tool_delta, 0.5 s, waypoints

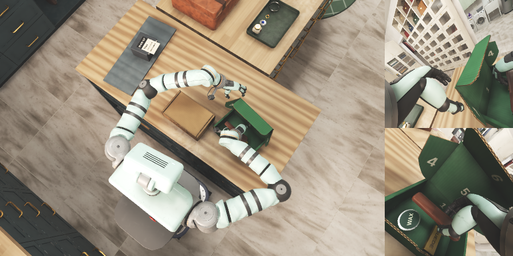R 172 1325 353, 0 100 0, 74 0 67, 29, tips 13 18 104, 18 58 105, 3 60 105. L 151 1197 499, 22 96 -15, -97 21 -10, 55, tips 12 -6 105, 17 -73 106, 3 -73 105. Base. Camera 1444, -4 96 28, 100 4 0

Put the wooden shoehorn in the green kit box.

R502531534491500492486t500514497i499493498m500495499 L500500500500500500501t500501500i500500500m500500500 B500500500
